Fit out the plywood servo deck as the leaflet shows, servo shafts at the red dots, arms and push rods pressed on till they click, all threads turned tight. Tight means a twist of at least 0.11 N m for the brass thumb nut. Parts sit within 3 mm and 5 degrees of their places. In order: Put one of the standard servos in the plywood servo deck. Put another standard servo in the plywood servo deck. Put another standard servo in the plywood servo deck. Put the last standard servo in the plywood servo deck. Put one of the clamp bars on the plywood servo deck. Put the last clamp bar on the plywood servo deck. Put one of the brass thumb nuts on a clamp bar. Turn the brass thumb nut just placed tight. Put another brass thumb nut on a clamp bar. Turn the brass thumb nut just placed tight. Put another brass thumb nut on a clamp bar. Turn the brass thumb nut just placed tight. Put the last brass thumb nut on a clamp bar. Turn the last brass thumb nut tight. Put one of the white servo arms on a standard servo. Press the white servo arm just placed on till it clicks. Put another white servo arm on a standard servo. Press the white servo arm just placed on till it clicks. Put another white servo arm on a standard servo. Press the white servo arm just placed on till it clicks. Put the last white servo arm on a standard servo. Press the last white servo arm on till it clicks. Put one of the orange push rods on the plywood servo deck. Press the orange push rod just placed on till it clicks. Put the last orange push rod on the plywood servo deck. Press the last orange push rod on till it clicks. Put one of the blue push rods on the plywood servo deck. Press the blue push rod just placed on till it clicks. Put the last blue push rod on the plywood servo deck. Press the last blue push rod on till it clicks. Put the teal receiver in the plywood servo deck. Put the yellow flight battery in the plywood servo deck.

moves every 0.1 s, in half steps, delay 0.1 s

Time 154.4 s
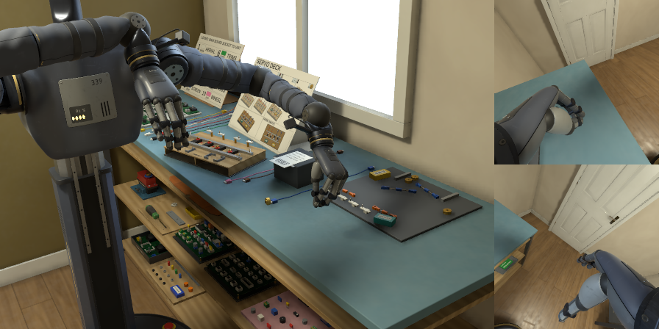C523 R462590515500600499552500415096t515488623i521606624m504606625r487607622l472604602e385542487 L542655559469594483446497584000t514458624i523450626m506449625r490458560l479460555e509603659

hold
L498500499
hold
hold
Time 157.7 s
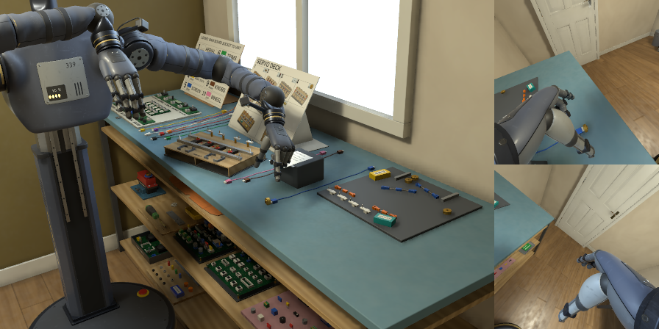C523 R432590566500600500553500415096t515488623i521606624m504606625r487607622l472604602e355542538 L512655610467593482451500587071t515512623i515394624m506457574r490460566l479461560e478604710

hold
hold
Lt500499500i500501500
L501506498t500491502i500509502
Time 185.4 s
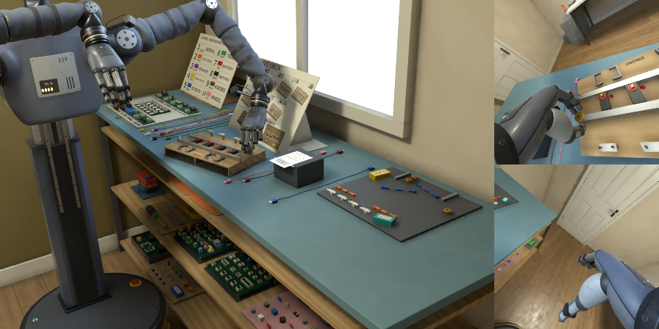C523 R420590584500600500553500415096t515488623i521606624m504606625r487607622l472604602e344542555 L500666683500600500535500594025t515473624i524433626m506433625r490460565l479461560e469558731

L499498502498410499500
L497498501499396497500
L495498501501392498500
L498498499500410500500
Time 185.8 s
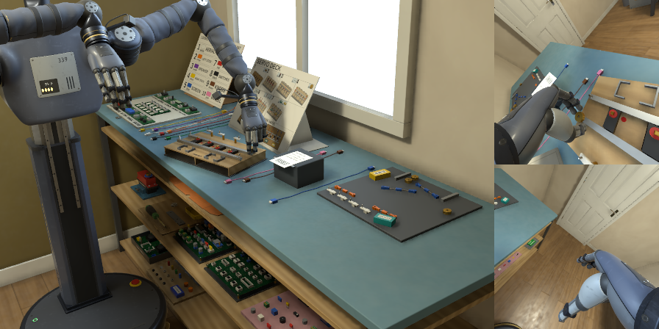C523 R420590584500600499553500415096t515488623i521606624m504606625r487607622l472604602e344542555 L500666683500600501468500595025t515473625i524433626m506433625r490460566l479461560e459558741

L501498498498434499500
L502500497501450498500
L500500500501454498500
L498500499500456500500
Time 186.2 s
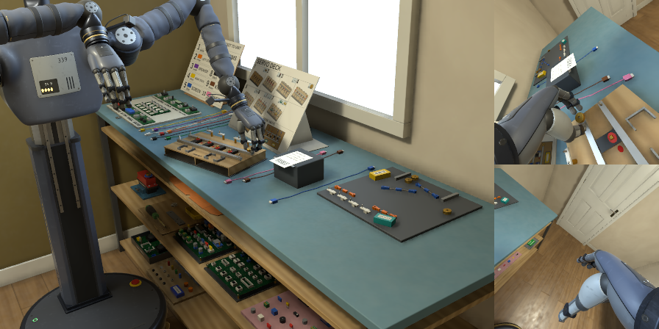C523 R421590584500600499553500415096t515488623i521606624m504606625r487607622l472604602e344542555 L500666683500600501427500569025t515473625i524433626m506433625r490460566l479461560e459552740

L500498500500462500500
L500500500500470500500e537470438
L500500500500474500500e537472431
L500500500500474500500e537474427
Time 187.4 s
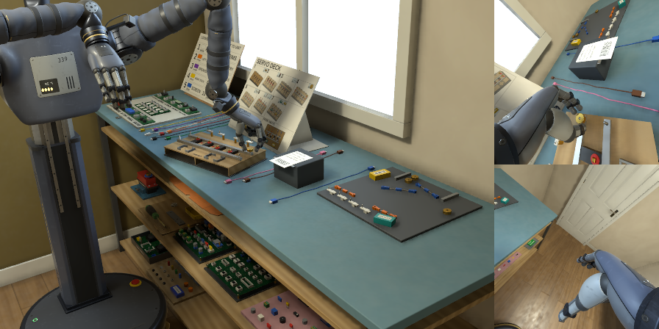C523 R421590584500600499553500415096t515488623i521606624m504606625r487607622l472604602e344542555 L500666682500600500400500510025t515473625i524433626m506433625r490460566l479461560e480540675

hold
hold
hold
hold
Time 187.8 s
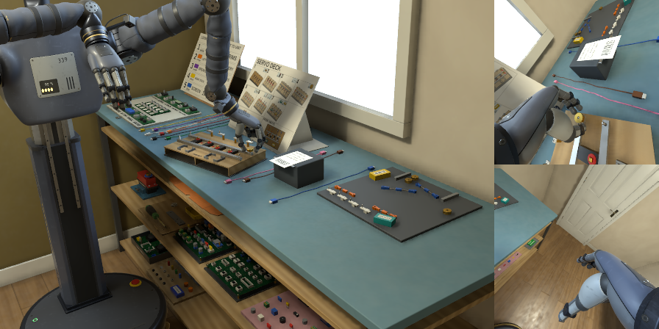C523 R420590584500600499553500415096t515488623i521606624m504606625r487607622l472604602e344542555 L500666683500600500400500507025t515473625i524433626m506433625r490460566l479461560e479543667

hold
hold
hold
hold
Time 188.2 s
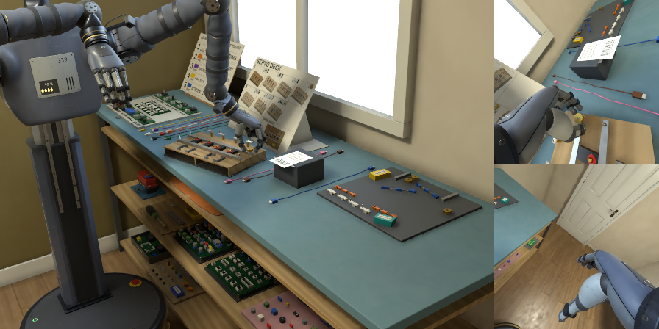C523 R420590584500600499553500415096t515488623i521606624m504606625r487607622l472604602e344542555 L500666682500600500400500507025t515473625i524433626m506433625r490460566l479461560e479543667

hold
hold
hold
hold
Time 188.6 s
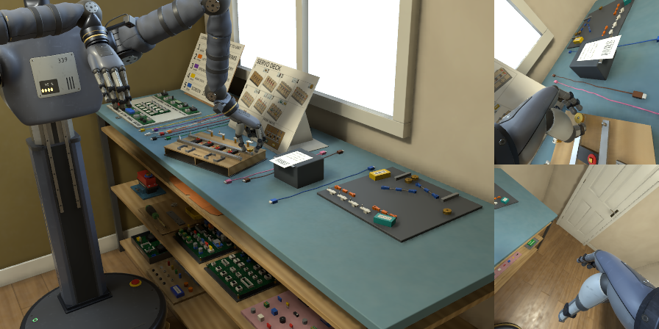C523 R420590584500600499553500415096t515488623i521606624m504606625r487607622l472604602e344542555 L500666683500600500400500507025t515473625i524433626m506433625r490460566l479461560e479543667

hold
L499500502
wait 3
L500500500t500494500i500506500m500504501
L500500500500502500500e502498513
L500500500500504500500t500494500i500506500m500505500e502496520
L500500500500504500500t500499500i500506500m500506500e502494520
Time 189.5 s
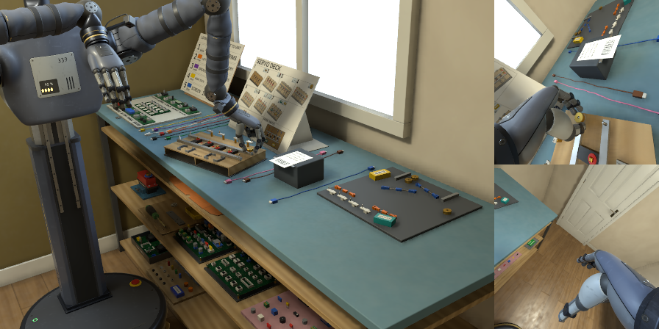C523 R420590584500600499553500415096t515488623i521606624m504606625r487607622l472604602e344542555 L499666683500600500400500507018t515470625i524437626m506436626r490460566l479461560e479542668

L500500500500504500500i500506499m500506499e501496522
Lt500496499i499502499m500501499e501496522
L500500500500504500500t501488497i499503499m500502498r500500499l500500499e501496522
L497500501500504500500t502481494i498506498m499505497r500500497l500500497e501496522
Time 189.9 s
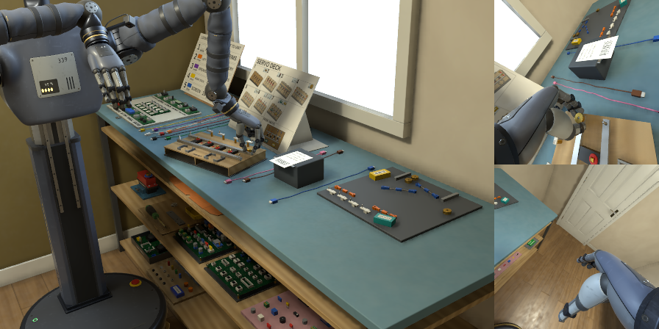C523 R421590584500600499553500415096t515488623i521606624m504606625r487607622l472604602e344542555 L500666683500600500401500510015t515471625i525441626m507440626r490460566l479461560e480541672

L500500500500510500500t502478493i498509497m499508497l501500497
L500500500500522500500i498510496m499509496r500500497
L503500499500552500500r500500497l501499498
L503500499500580500500l501500498e503502546
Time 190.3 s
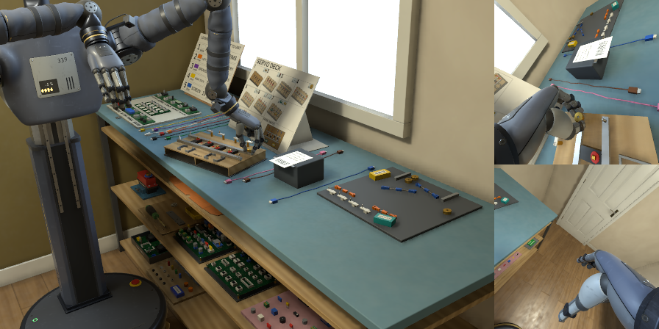C523 R420590584500600499553500415096t515488623i521606624m504606625r487607622l472604602e344542555 L499666683500600500402500519012t515467625i524440626m506440625r490460563l479461557e480541677

L502498501500594500500r500500497l500500498
L502498501500596500500i498509497m500507497r500500497l500500498e503510525
L501500498500596500500
L501500498499598502500t501480493r500499497l500499498e506514518
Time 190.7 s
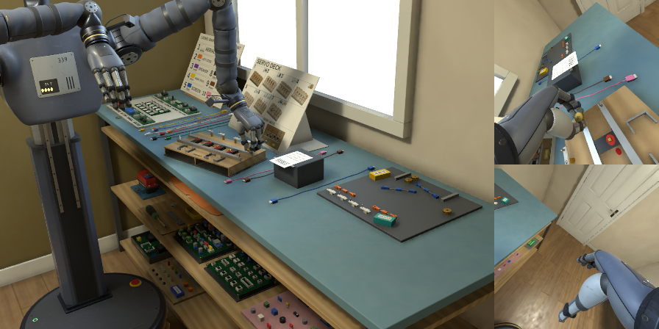C523 R420590584500600499553500415096t515488623i521606624m504606625r487607622l472604602e344542555 L499666683500600501433500574012t515468625i524441625m505441625r490460560l479460554e480542685

L501498498499598502500
L500498500500592500500e506518509
L500500500500570500500r499499499l500499498
L500498500500546500500e503510507
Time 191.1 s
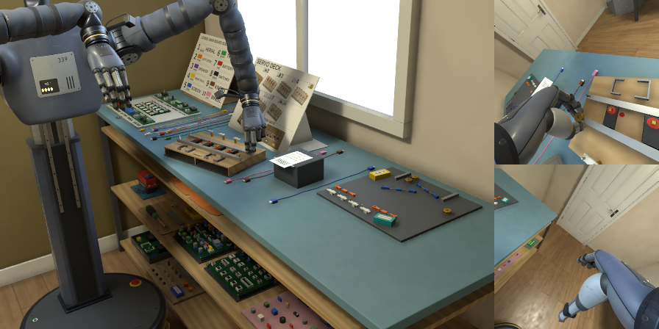C523 R421590584500600499553500415096t515488623i521606624m504606625r487607622l472604602e344542555 L499666683500600500497500600012t515467625i524440626m505440625r490459557l479459552e482545687

L500498500500522500500
Lt500481493r500498499
L500500500499502502500
hold
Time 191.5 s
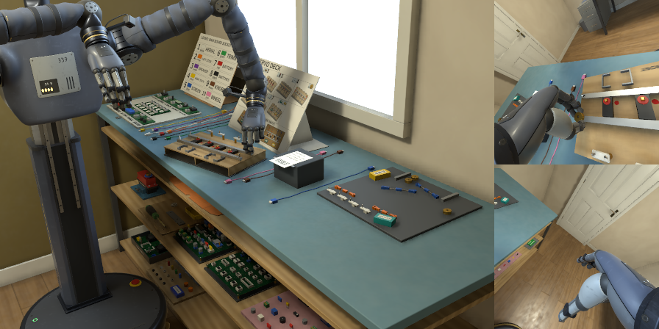C523 R420590584500600499553500415096t515488623i521606624m504606625r487607622l472604602e344542555 L499666683501600500518500598012t515467624i524440626m505440625r490458556l478458551e482546688

L501498498500500500500
L501498498500502500500
L499500497500514500500
L499500497500530500500e501504505
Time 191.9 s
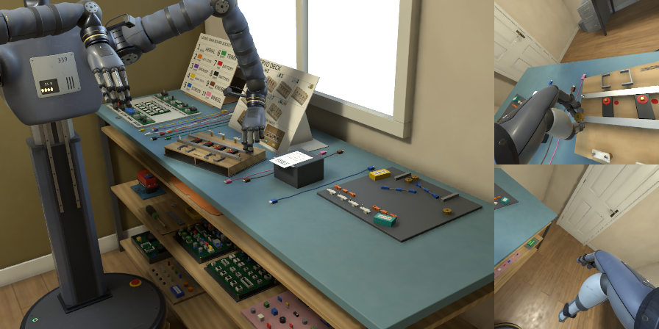C523 R420590584500600499553500415096t515488623i521606624m504606625r487607622l472604602e344542555 L499666683500600500519500598012t514467624i524440626m505440625r490457556l478458551e482547688

L499498497500558500500e502508504
L498498499500582500500e505514503
L498500499500594500500e505516503
L500498500500594500500e504516500
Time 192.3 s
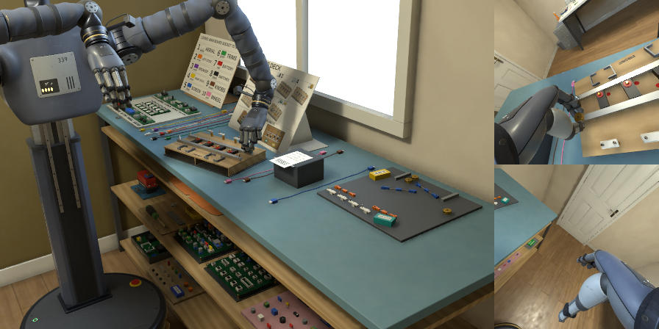C523 R421590584500600499553500415096t515488623i521606624m504606625r487607622l472604602e344542555 L499666683500600500548500588012t514467624i524441625m505440625r490457556l478458551e483549688

L500498500500572500500
L500498500500546500500e502506492
L498498499500522500500
hold
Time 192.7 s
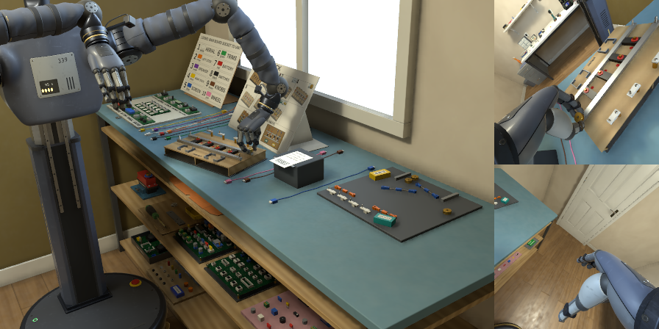C523 R421590584500600499553500415096t515488623i521606624m504606625r487607622l472604602e344542555 L500666683500600500590500544012t514467624i524440625m505440625r490457556l478458551e484551687

L498498499500502500500
hold
L498498499500502500500
L498498499500514500500
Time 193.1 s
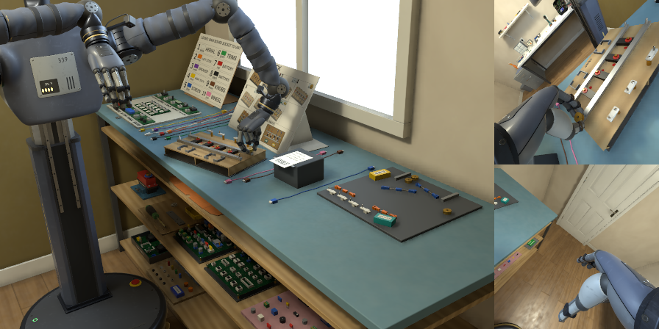C523 R421590584500600499553500415096t515488623i521606624m504606625r487607622l472604602e344542555 L500666683500600500591500541012t514467624i524441625m505440625r490457556l478458551e484551687

L498498499500530500500e501502498
L498498499500560500500
L498498499500586500500
L498498499502598501500e498494457
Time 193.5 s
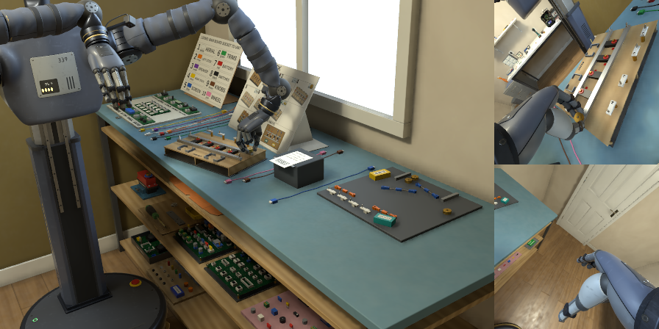C523 R421590584500600499553500415096t515488623i521606624m504606625r487607622l472604602e344542555 L500666683500600499597500526012t514467624i524441625m505440625r490457556l478458551e484552685

L498498499500598500500e495486466
L497498501500598500500e494484475
L497498501500596500500e494482487
L497498501500572500500e496486500
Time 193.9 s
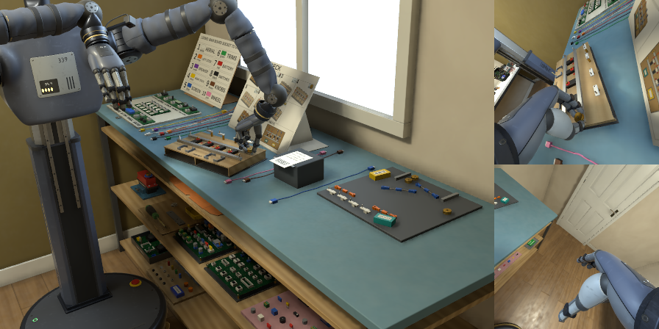C523 R421590584500600499553500415096t515488623i521606624m504606625r487607622l472604602e344542555 L500666683500600499585500448012t514467624i524441625m505440625r490457556l478458551e483550677

L497498501501546498500e497490505
L497498501501522498500
L497498501500506500500i498511496
hold
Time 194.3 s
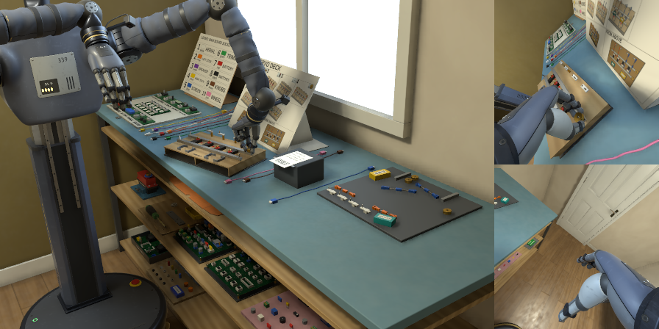C523 R421590584500600499553500415096t515488623i521606624m504606625r487607622l472604602e344542555 L500666682500600500559500420012t514467624i524441625m505440625r490457556l478458551e483548678

hold
L499498502500514500500
L499498502500530500500e498494499
L497498501500546500500e496490500
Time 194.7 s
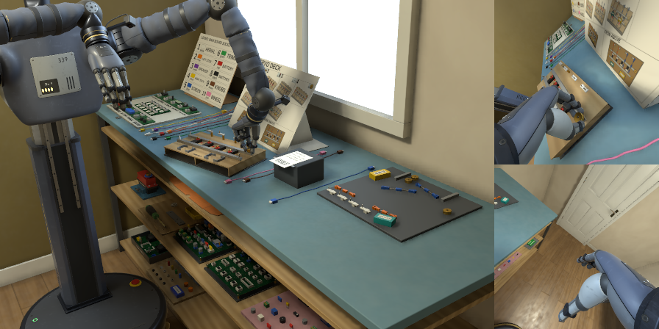C523 R421590584500600499553500415096t515488623i521606624m504606625r487607622l472604602e344542555 L500666683500600500556500417012t513467624i524441625m505440625r490457556l478458551e483547677

L497498501500556500500e495488501
L499498502500562500500e495486504
L499498502500562500500e497490512
L497498501501552498500t503480493m501507497
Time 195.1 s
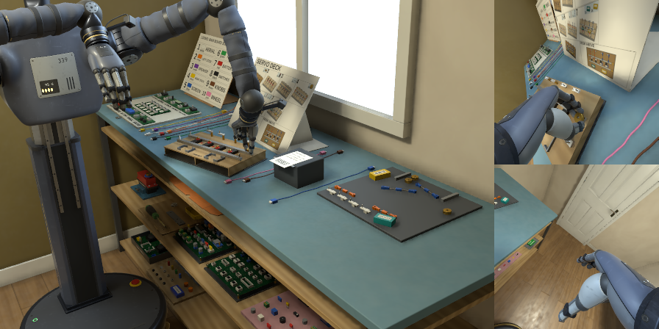C523 R421590584500600499553500415096t515488623i521606624m504606625r487607622l472604602e344542555 L500666682499600500526500403012t513468624i524441625m505440625r490457556l478458551e482545678

L497498501501538498500
L499498502500522500500
hold
hold
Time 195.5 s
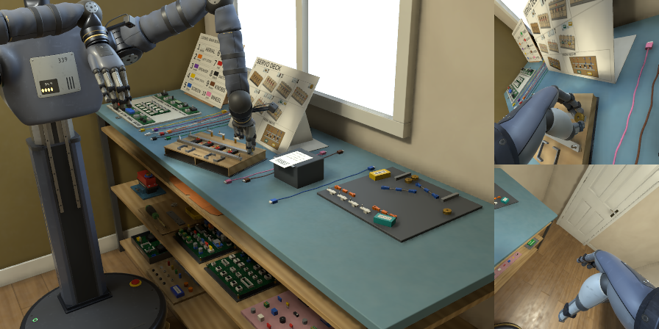C523 R421590584500600499553500415096t515488623i521606624m504606625r487607622l472604602e344542555 L499666682499600500491500400012t514468624i524441625m507440625r490457556l478458551e481543677

hold
L499498502500514500500e501500517
L499498502500530500500e502500524
L499498502500550500500e498496522
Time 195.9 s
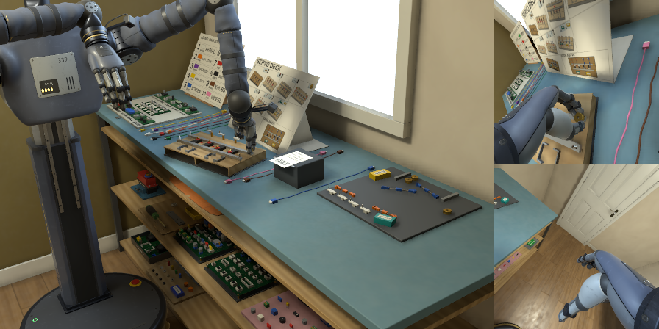C523 R421590584500600499553500415096t515488623i521606624m504606625r487607622l472604602e344542555 L499666682499600500486500401012t514468624i524441625m507440625r490457556l478458551e481543678

L501498503501568498500e497494524
L501498503501578498500
L499498502498580499500t504480493
L502498501500580500500
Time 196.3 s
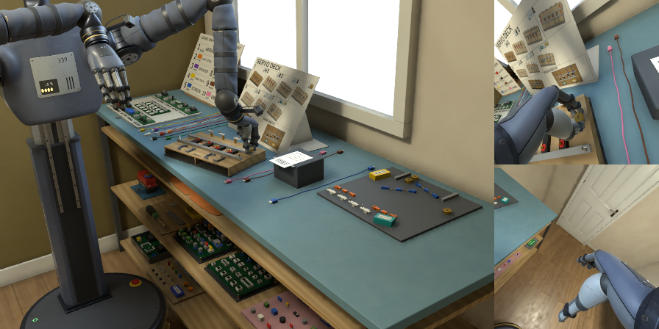C523 R420590584500600500553500415096t515488623i521606624m504606625r487607622l472604602e344542555 L499666683500600500444500417012t514468624i524442625m507440625r490457556l478458551e481542682

L502498501500576500500
L500498500500560500500
L500498500498542499500e498498520
L500498500498522499500
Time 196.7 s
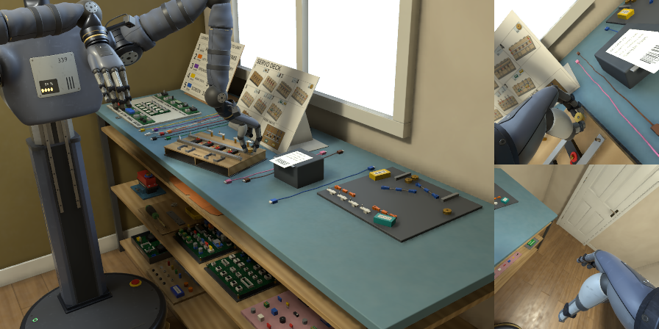C523 R420590584500600499553500415096t515488623i521606624m504606625r487607622l472604602e344542555 L499666683499600500410499457012t515468624i524441625m507440625r490457556l478458551e480541688

hold
hold
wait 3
L502496501
hold
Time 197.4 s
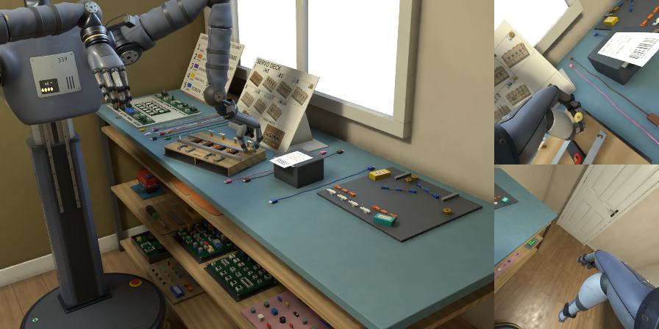C523 R421590584500600499553500415096t515488623i521606624m504606625r487607622l472604602e344542555 L499666683499600500406499466012t515468624i524441625m507440625r490457556l478458551e480541689

hold
L500496500t501485495i498508497m499505498
L500494500501496498500t500495498i499503499m500502499
L500494500501486498500t500501500i500499500m500499500
L500496500500470500500t500502500i500498500m501498500
L500496500500440500500t501503500i500497500m500496500
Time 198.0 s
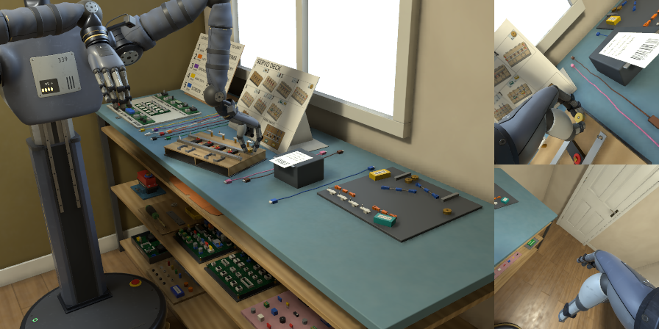C523 R421590584500600499553500415096t515488623i521606624m504606625r487607622l472604602e344542555 L500666683500600500408500462014t515470624i524441625m506440625r490457556l478458551e480541688

L500498500500414500500t501503500i500496500m500496500
L498500499500400500500t501504500i500493500m500495500r500502503l500501504e507518500
L499502497499396502500i500495500r500501503l500501503
L500502500499394502500t500501500r500502506l501502506
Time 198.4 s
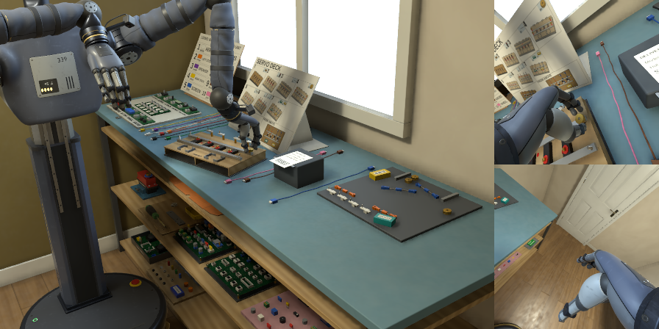C523 R420590584500600499553500415096t515488623i521606624m504606625r487607622l472604602e344542555 L500665683501600500443501418023t515474625i524436625m507435625r490457556l478459551e481542685

L499500502501394503500t500499500r500501503l500501503
L497500501499394502500r500503504
L498500499499394502500r500502503l500500502
L500500500499394502500r500501503
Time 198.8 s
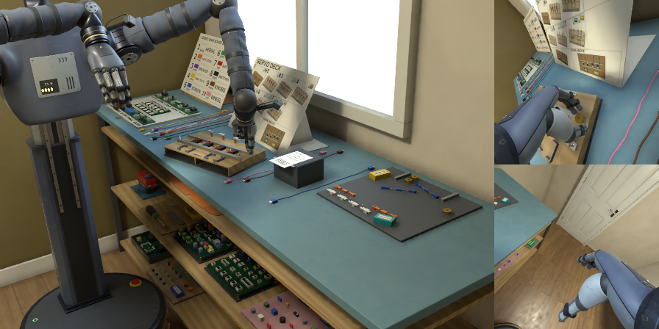C523 R420590584500600499553500415096t515488623i521606624m504606625r487607622l472604602e344542555 L500665683500600500518500402026t515474625i524433625m507433625r490459562l478461556e483549691

L500502500499394502500
L499502502500394500500r500499502l501500502
L499500502500394500500
L499500502500394500500
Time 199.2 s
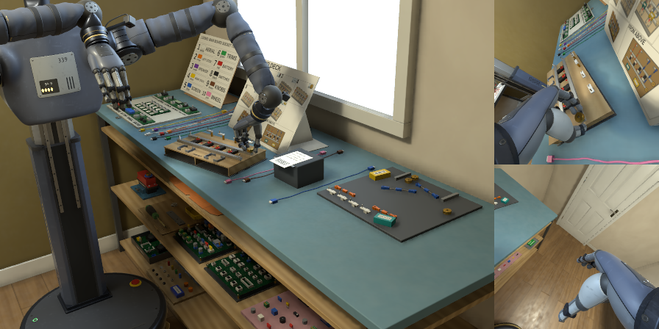C523 R421590584500600499553500415096t515488623i521606624m504606625r487607622l472604602e344542555 L500665682500600500583500444026t515474625i524433625m507433625r490460565l478461558e483557700

L499500502500396500500
L499500502498396499500e484498546
L498500499498396499500
L500498500500396500500
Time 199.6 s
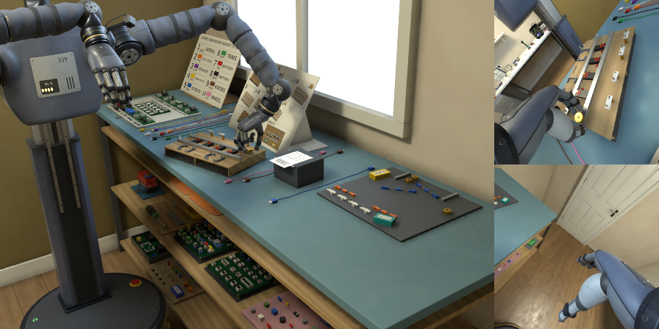C523 R421590584500600499553500415096t515488623i521606624m504606625r487607622l472604602e344542555 L500666683500600500598500519026t515474625i524433625m507433625r490460566l479461559e480560712

L500498500500394500500
L499500502498394499500
L499500502498394499500
L499500502500396500500
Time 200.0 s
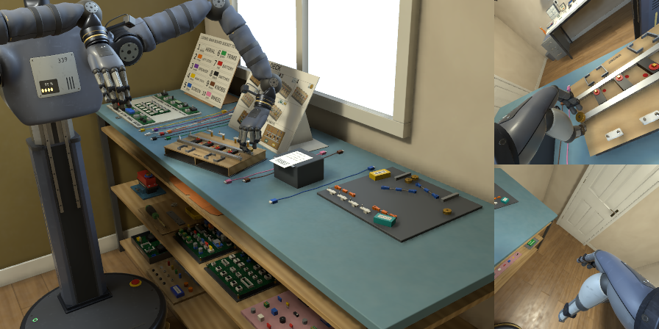C523 R420590584500600500553500415096t515488623i521606624m504606625r487607622l472604602e344542555 L500665682500600500556500583026t515474625i524433625m507433625r490460566l479461559e476552716

L497498501500398500500
L497500501501422498500
L497502501501452498500
L498502499500478500500
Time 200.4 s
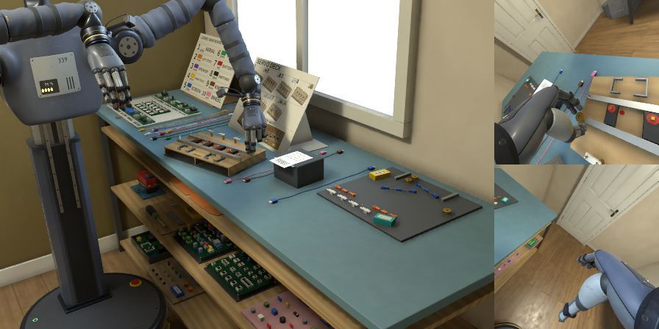C523 R420590584500600499553500415096t515488623i521606624m504606625r487607622l472604602e344542555 L500665683500600500488500599026t515474625i524433625m507433625r490460566l479461559e470546723

L499500497
hold
hold
hold
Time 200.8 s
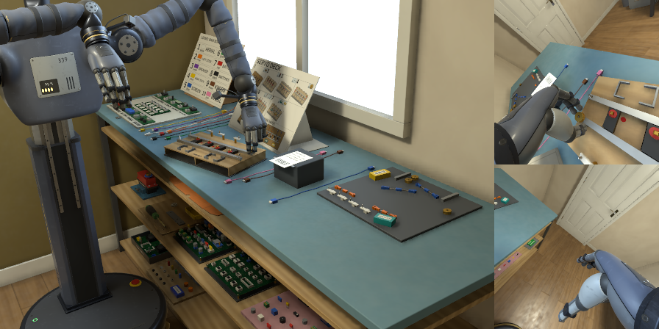C523 R421590584500600499553500415096t515488623i521606624m504606625r487607622l472604602e344542555 L500666683500600500478500598026t515474625i524433625m507433625r490460566l479461559e469546725

hold
hold
L498500499
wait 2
L500500500
hold
Lt500494500i500505500m500504500
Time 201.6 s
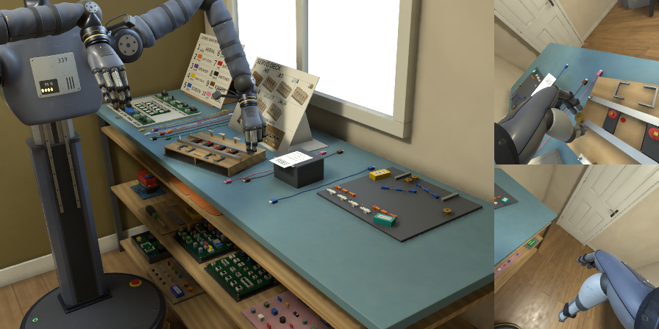C523 R420590584500600499553500415096t515488623i521606624m504606625r487607622l472604602e344542555 L499666683500600500478500598026t515474625i524433625m507433625r490460566l479461559e469546725

hold
L500500500500502500500t500494500i499506500m500504500
L500500500500504500500i499506500m500505500
Lt500500499i500506500
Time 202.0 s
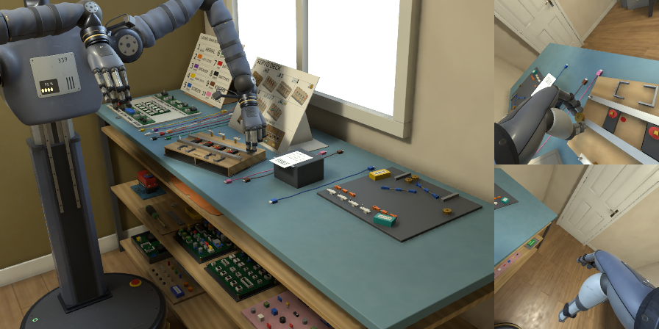C523 R420590584500600499553500415096t515488623i521606624m504606625r487607622l472604602e344542555 L500666683500600500479500598017t515469625i524438626m507437625r490460566l479461559e469547725

L500500500500502500500t500496499i500502500m499501500
L499500502500504500500t500488496i499504498m499502498r500500499l500500499
Lt501480494i498506497m499505497r500500497l500500497
L500500500500506500500t502479493i498509496m500508496
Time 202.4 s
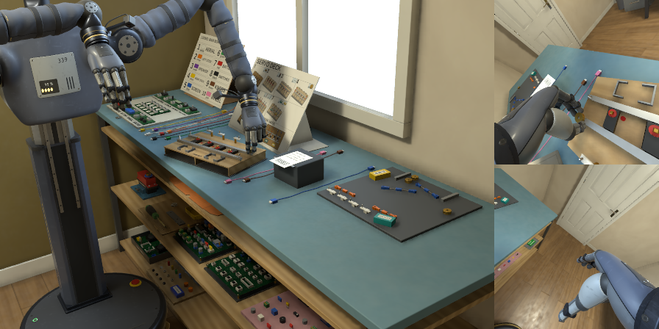C523 R420590584500600499553500415096t515488623i521606624m504606625r487607622l472604602e344542555 L499666683500600500481500598015t515469625i524440626m506438625r490460566l479461559e469547725

L500500500500514500500r500500497
L501498498500536500500t501482494r500500497l501499498
L499498497500570500500l501499498
L499498497500596500500r500500497l501499498
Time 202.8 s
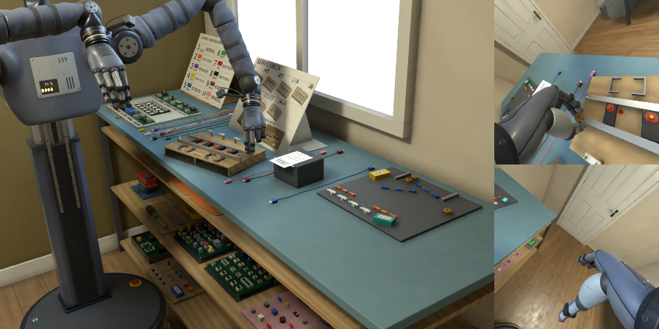C523 R420590584500600499553500415096t515488623i521606624m504606625r487607622l472604602e344542555 L499666683500600500502500600013t516467624i524440625m507438625r490460562l479460556e471547722

L499498497500608500500r500500497l500500498
L498498499500608500500e527536472
L498498499500608500500r500499497l500500498
L498498499500608500500
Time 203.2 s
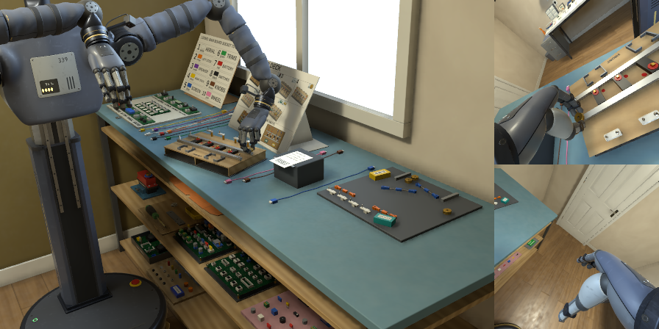C523 R421590584500600499553500415096t515488623i521606624m504606625r487607622l472604602e344542555 L500666683501600500571500570013t516467624i523440625m507439624r490460559l479460553e477553716

L498498499502608501500e518542483
L498498499502608501500r500499499l500499499
L498498499500608500500e517516464
L498498499500608500500
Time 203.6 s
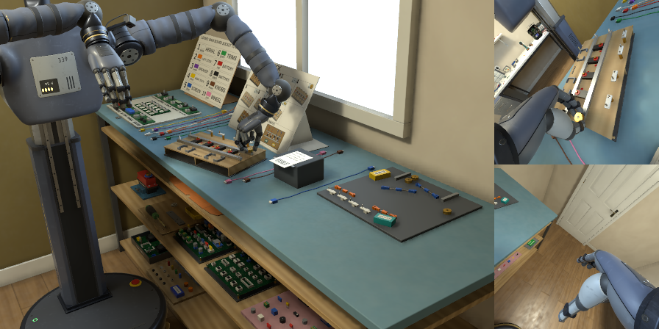C523 R421590584500600499553500415096t515488623i521606624m504606625r487607622l472604602e344542555 L500666683500600500600500498013t516467624i523440625m507439624r490459557l478459552e481562712

L498498499502608501500r499499499
L497498501502608501500
L497498501500608500500
L499498502500606500500
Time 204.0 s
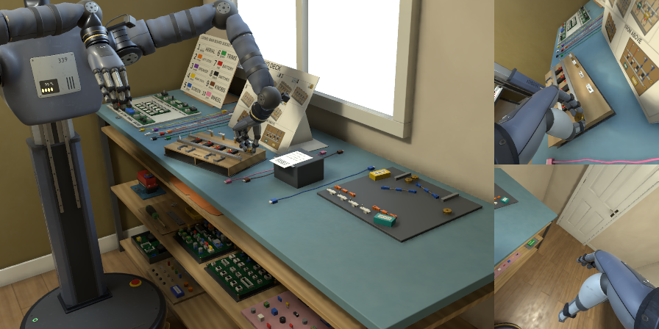C523 R421590584500600499553500415096t515488623i521606624m504606625r487607622l472604602e344542555 L500666682500600500567500426013t516467624i523440625m507439624r490458556l478458551e483558701

L499498502500606500500
L499498502500606500500e493456461
L499498502500606500500
L499498502501606498500
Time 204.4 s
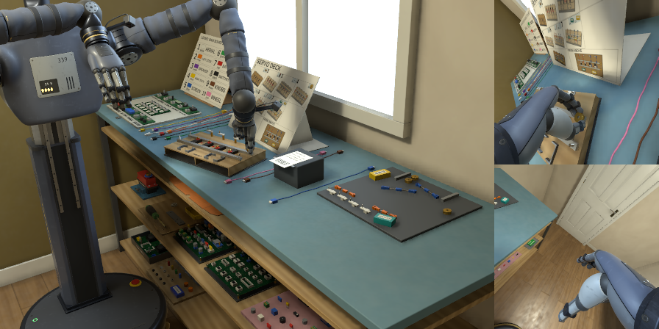C523 R420590584500600499553500415096t515488623i521606624m504606625r487607622l472604602e344542555 L500666682499600500494499400013t516468624i523440625m507439624r490458556l478458551e483550693

L501498503501606498500
L501498503500606500500
L501498503500604500500
L501498503498590499500e489492549
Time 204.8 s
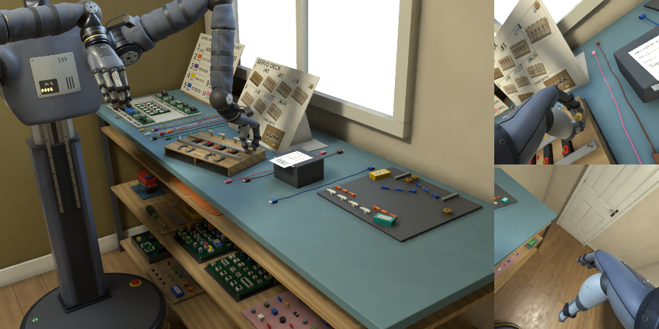C523 R420590584500600500553500415096t515488623i521606624m504606625r487607622l472604602e344542555 L499666682499600501424500435013t516468624i523440625m507439624r490458556l478458551e481543689

L501498503498564499500
L499498502499538497500
hold
L502498501500502500500t499482494r500499500
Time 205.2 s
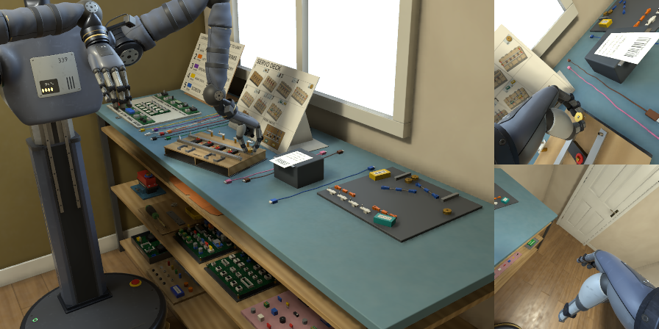C523 R421590584500600499553500415096t515488623i521606624m504606625r487607622l472604602e344542555 L499666682500600501404500472013t516467624i524440625m507438625r490458556l478458551e479542696

hold
L501498503
Lt500489497i499505499m500505499
L499496502498498499500t500498500i500501500m500501500
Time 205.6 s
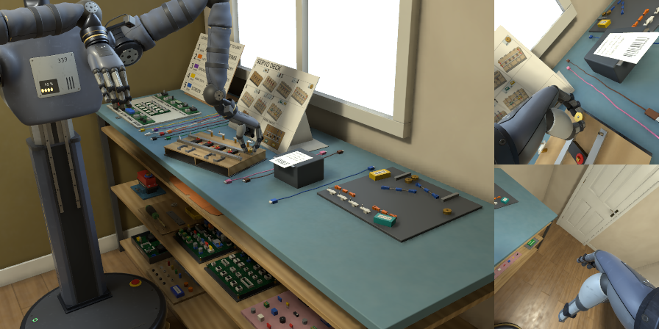C523 R420590584500600499553500415096t515488623i521606624m504606625r487607622l472604602e344542555 L499666682499600501404499472013t515467624i524440625m507438625r490457556l478458551e479542697

L499496502498492499500t500501500i500499500m500499500r500501500
L499498502500482500500t500502500i500498500m500498500
L500498500500462500500t500503499i500496499m500497499
L501498498501430498500t500504500i500496500m500496500
